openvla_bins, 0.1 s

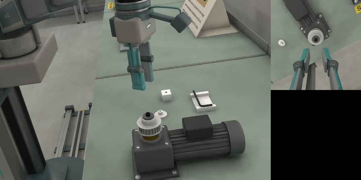R 15 -24 626, 13 87 48, -46 48 -75, 26. Camera 503, -13 -87 -48

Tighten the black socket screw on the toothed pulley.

128 128 128 128 128 128 68
